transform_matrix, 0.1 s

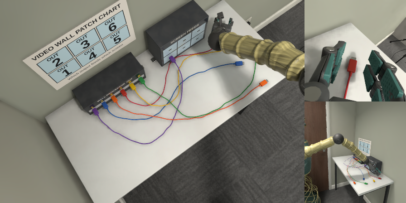R 981 -584 72, 50 -63 -59, -78 -62 0, 46. Base. Camera 478 51 1185, 31 -11 -94, -54 -84 -8
matrix: 0.366 -0.783 0.503 0.981 -0.461 -0.622 -0.633 -0.584 0.808 0.000 -0.589 0.072; gripper: 0.046
base: 0.000 0.000 0.000

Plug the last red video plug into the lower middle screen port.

matrix: 0.357 -0.783 0.509 0.981 -0.452 -0.622 -0.639 -0.585 0.817 -0.002 -0.576 0.068; gripper: 0.034
